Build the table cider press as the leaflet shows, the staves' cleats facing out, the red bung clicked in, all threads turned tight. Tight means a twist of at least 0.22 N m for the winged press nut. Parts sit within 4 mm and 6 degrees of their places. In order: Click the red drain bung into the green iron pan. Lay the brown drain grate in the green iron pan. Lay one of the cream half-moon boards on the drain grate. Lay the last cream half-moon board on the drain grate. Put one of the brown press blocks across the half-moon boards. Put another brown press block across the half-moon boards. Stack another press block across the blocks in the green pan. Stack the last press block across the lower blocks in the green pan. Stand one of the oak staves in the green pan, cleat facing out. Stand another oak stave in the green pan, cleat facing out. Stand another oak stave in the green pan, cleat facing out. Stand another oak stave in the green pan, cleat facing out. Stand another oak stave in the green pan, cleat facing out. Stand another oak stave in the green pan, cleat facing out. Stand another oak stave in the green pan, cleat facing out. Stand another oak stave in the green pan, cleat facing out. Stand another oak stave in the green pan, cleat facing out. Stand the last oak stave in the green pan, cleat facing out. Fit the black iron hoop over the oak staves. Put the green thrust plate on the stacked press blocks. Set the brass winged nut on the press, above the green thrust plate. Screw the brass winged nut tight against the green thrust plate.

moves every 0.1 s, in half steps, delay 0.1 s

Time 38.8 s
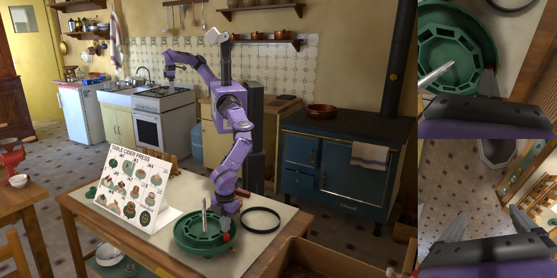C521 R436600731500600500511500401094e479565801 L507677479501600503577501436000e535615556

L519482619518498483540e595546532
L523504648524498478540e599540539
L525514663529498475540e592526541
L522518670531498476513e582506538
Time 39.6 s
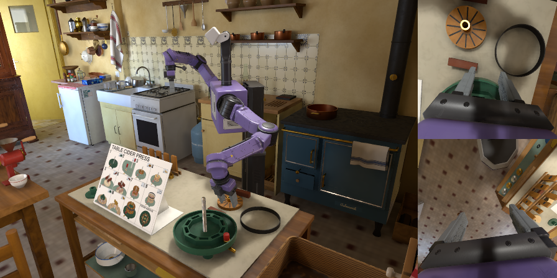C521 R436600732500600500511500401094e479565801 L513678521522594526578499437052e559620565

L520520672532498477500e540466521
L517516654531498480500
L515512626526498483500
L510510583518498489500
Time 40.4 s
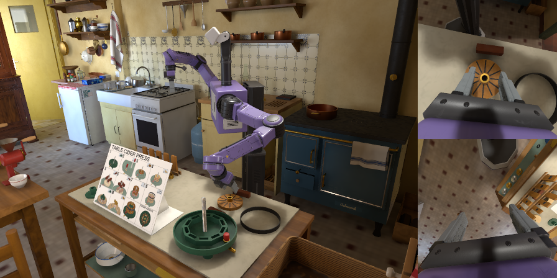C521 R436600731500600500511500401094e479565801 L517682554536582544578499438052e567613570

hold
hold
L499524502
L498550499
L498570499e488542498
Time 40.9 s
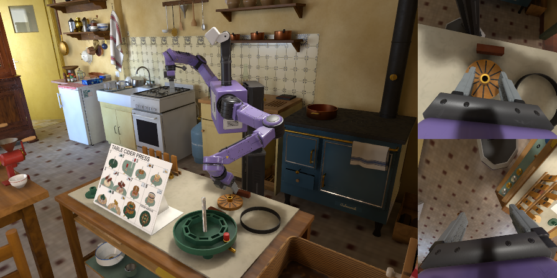C521 R436600732500600500511500401094e479565801 L517683554536582545578500438052e567613570

L498572499
L500554500
L500530500
hold
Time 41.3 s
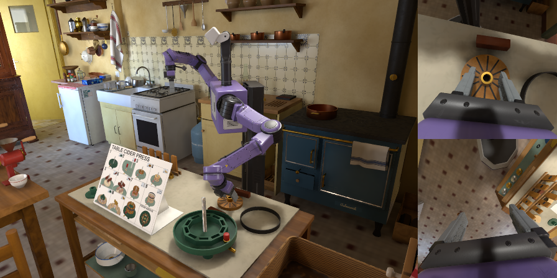C521 R436600731500600500511500401094e479565801 L516694554536582545578500438052e565619569

hold
hold
L500500500500500500460
L500500500500500500460
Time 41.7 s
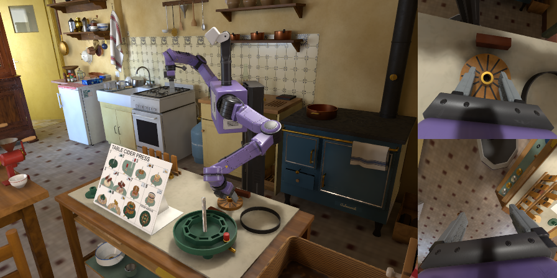C521 R436600731500600500511500401094e479565801 L516694554536582545578500438047e565619569

L500500500500500500460
L500500500500500500490
L500500500500500500490
L500500500500500500490
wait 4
L496464492500492500500
L491430482500482500500
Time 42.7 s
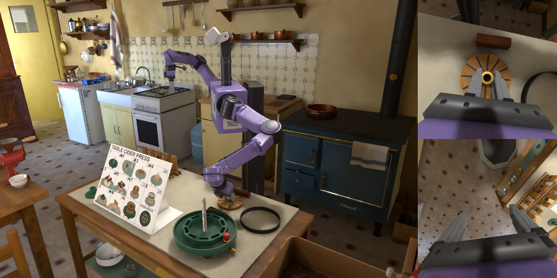C521 R436600731500600500511500401094e479565801 L516694554536582545578500438025e565619569

L477398459500460500500e497448489
L465386439500440500500e488446484
L452384418500422500500e476454478
L446386404500414500500
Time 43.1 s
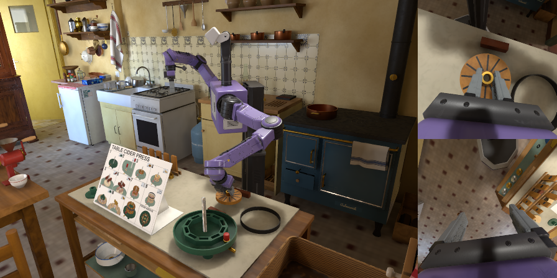C521 R436600732500600500511500401094e479565801 L513679548525582551590500457025e564611567

L444388397500410500500
L445388395500408500500
L445388395500406500500
L443388394500404500500e464476480
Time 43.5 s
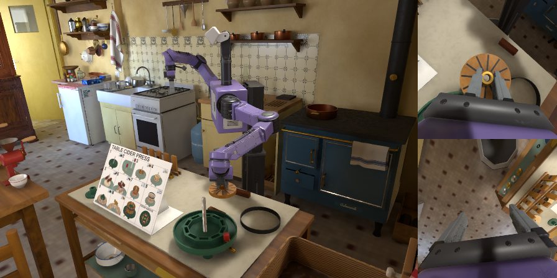C521 R436600731500600500511500401094e478565801 L505664534502582557600500498025e560606564

L441392387500402500500
L439400380499398502500
L437420367499390502500
L437444361499386502500
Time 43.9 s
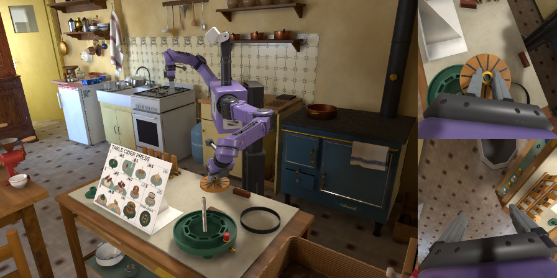C521 R436600731500600500511500401094e479565801 L495645514469582548584499554025e552601560

L446482372498396499500
L457514395498414499500
L473526431498444499500
L489520463
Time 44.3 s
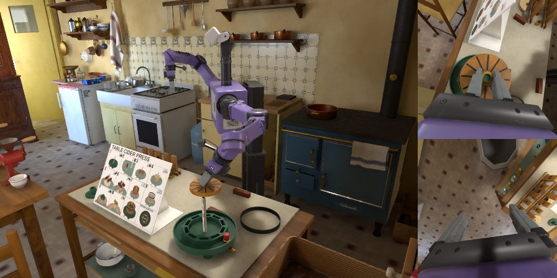C521 R436600731500600500511500401094e479565801 L487641496450582529548499588025e547601558

hold
L501502496
hold
hold
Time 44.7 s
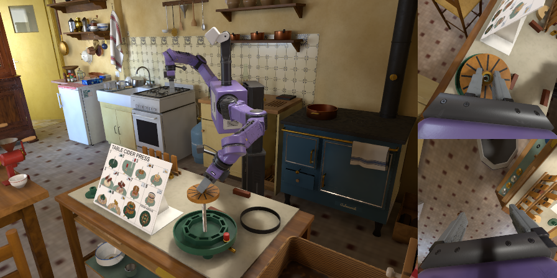C521 R436600731500600500511500401094e479565801 L486644492446582521536500593025e546602558

L500518500
L500538500
L500560500
L500574500
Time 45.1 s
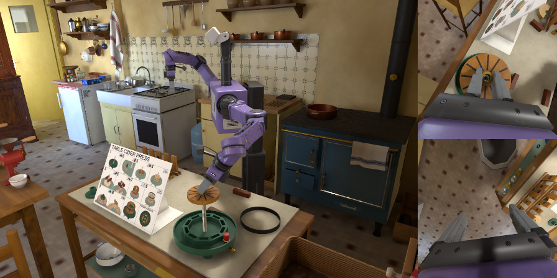C521 R436600731500600500511500401094e479565801 L486647491446582521536500593025e546602558

L500582500
L502584501
L502586501
L502586501
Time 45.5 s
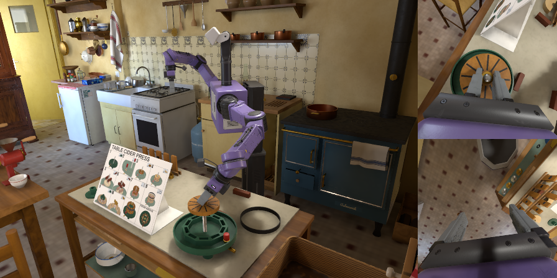C521 R436600731500600500511500401094e479565801 L485658492446582521537500593025e545604558

L502586501
L502584501
L502582501
L502576501
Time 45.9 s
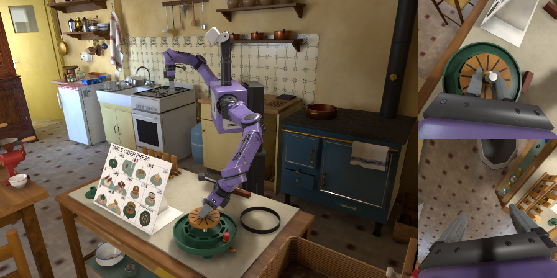C521 R436600731500600500511500401094e479565801 L485674492446582522536499593025e541607556

L500562500
L500544500
L501524498
hold
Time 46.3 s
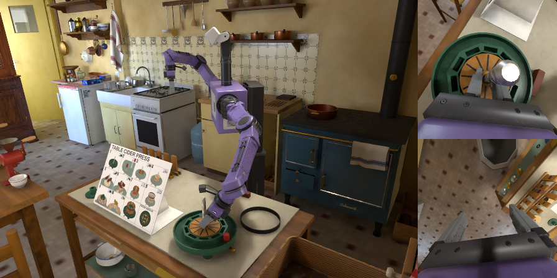C521 R436600731500600500511500401094e479565801 L485683492446582521536499593025e537609556

hold
hold
hold
L500502500500500500515
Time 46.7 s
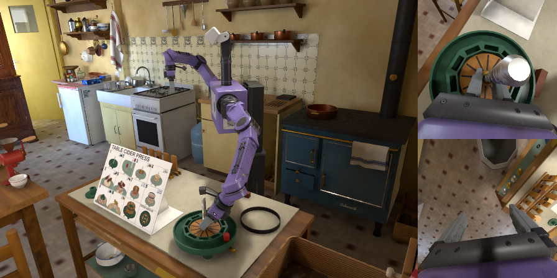C521 R436600732500600500511500401094e479565801 L485684491446582521536500593025e536609555

hold
hold
hold
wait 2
L499466502
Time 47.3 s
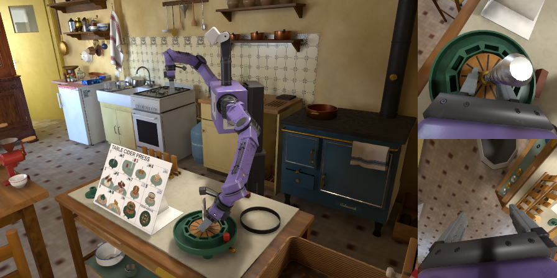C521 R436600731500600500511500401094e479565801 L485684491446582521536500593040e536609555

L499432502
L502390501
L502366501
L502352501
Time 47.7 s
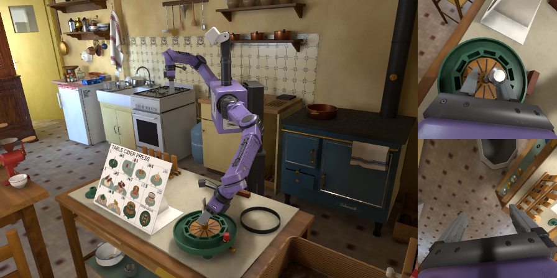C521 R436600731500600500511500401094e479565801 L485671492446582521536500593040e543607557

L500350500
L500350500
L500352500
L500366500
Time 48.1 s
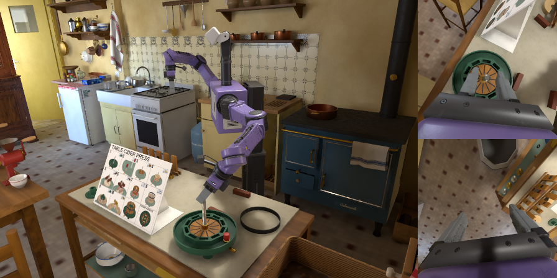C521 R436600731500600500511500401094e479565801 L486650491446582521536500593040e546603558

L499386502
L499426502
hold
hold
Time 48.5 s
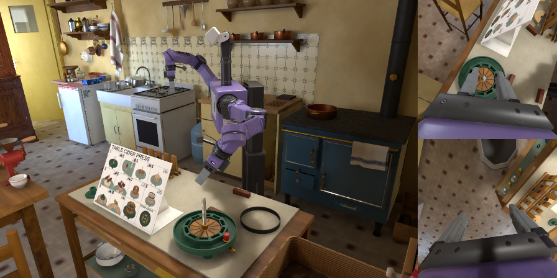C521 R436600732500600500511500401094e479565801 L486633492446582521536500593040e545600558

L498496499
hold
hold
hold
B500500495
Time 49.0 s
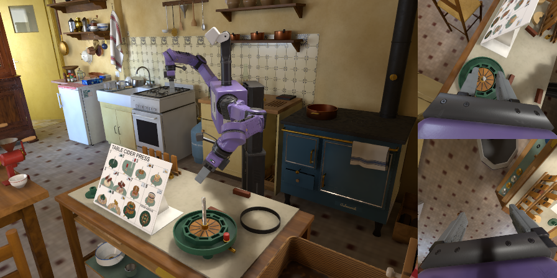C521 R436600731500600500511500401094e479565801 L486632492446582521536500593040e544600558

B500500482
L499500502 B500500463
R499500504 L497500503 B500500446
L494498505 B500500437
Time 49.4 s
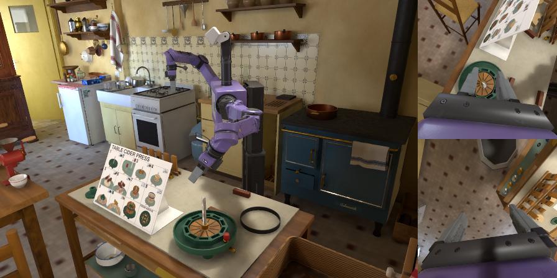C521 R438600736500600500506500400094e484565804 L477633494447581524541500591040e538600557

B500500437
R501500503 B500500445
B500500460
B500500479
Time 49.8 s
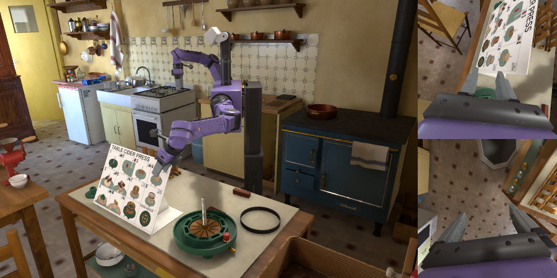C521 R448600754500600500487500401094e508565812 L440632509453582533557500582040e511600559

R501500496 L503500497
R499500496 L505500497
hold
hold
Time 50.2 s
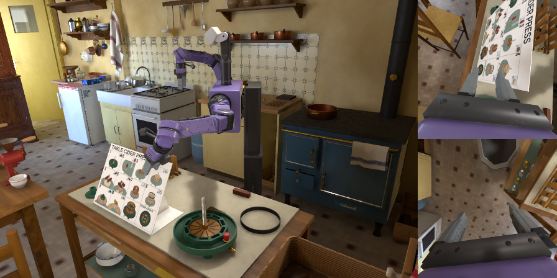C521 R450600755500600500485500401094e509565812 L436632510453582534559500581040e510600559

hold
L499486502
L500476500
L500476500
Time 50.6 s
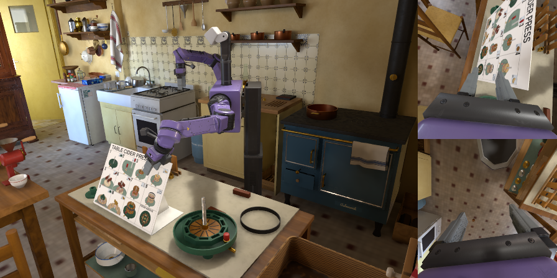C521 R450600755500600500485500401094e509565812 L437632511453582534559500581040e511600559

hold
hold
hold
hold
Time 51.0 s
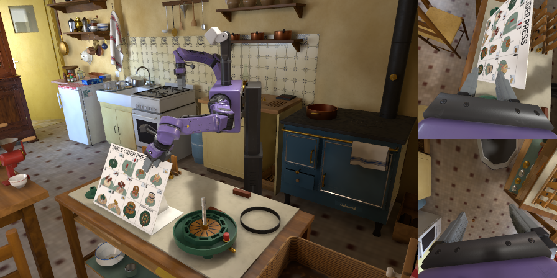C521 R450600755500600500485500401094e509565812 L437629511453582534559500581040e510599559

B500500499
B500500492
B500500479
R501500503 B500500463
L497498503 B500500449
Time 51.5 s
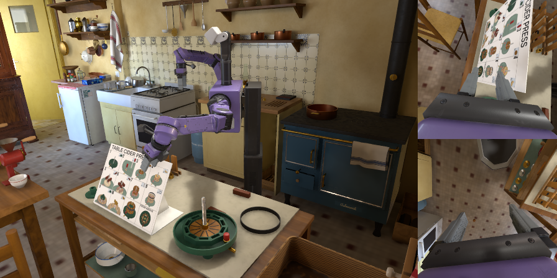C521 R452600758500600500482500402094e515565813 L430629514455582536562500579040e503599561

L496498505 B500500438
B500500430
R501500503 L497500503 B500500425
B500500423
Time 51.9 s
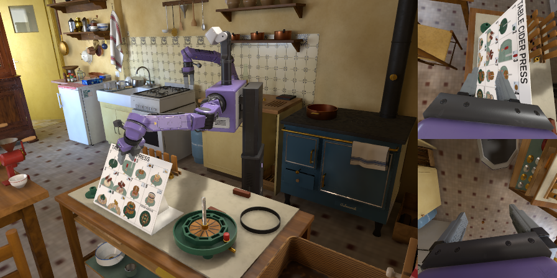C521 R464600770500600500467500406094e532565814 L404629532461582542573500568040e485599566

B500500424
B500500429
B500500437
B500500449
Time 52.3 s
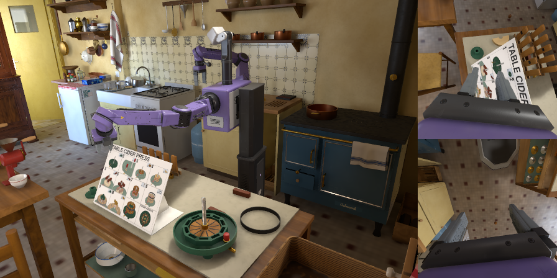C521 R483601783500600500447500415094e559565812 L373629564471582550586500551040e460599579

L503500497 B500500462
B500500477
R499500497 L502500494 B498500491
R497500497 L502500494 B488500499
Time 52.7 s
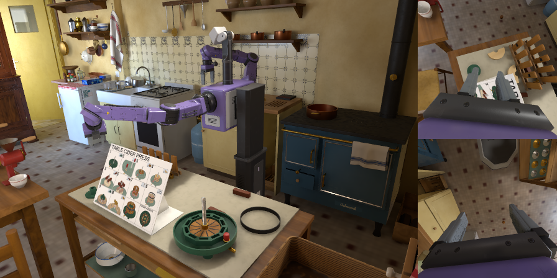C521 R494601789500600500437500422094e574565807 L359629584477582553592500540040e447599589

B473500501
B463500500
B464500500
B476500500
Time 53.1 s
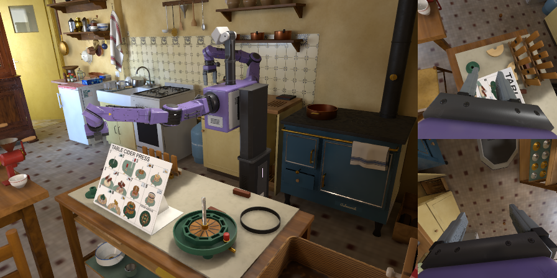C521 R500601783500600500437500422094e580565802 L365630579477582553592500540040e454599584

B491500505
B500500518
L489504509 B502500537
B501500554
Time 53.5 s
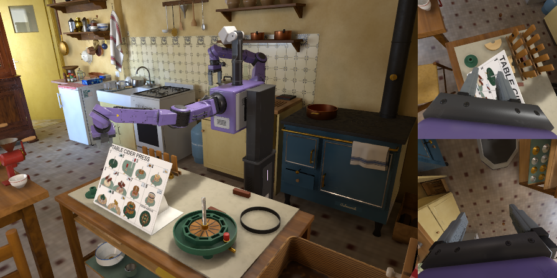C521 R504600778499600500439500421094e583565799 L373629571476582553591500542040e461599578

R507494490 L511498485 B500500564
L510498488 B499500565
B499500557
B500500542
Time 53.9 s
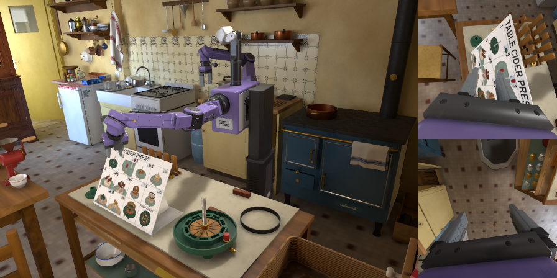C521 R487600768500600500455500411094e558565804 L398629539466581547581500558040e484599563

R498502506 L496498507 B501500523
L498498506
R504498501 L499500504
hold
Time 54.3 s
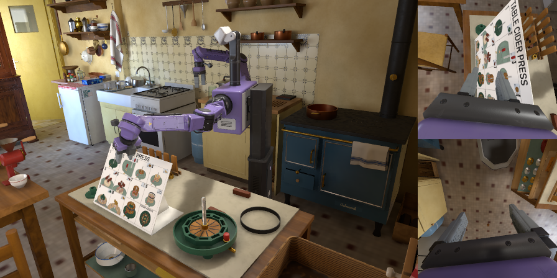C521 R481600765500600500460500408094e552565804 L405629532464582545578500563040e489599560

hold
hold
hold
hold
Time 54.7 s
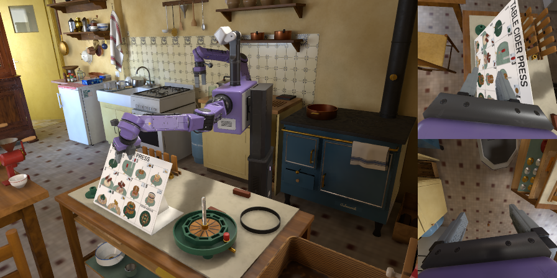C521 R481600765500600500460500408094e553565804 L405629532464582545578500563040e488599561

L489478522497508497500
L476460549493518496540
L456462587486534491500
L441478616481544488500
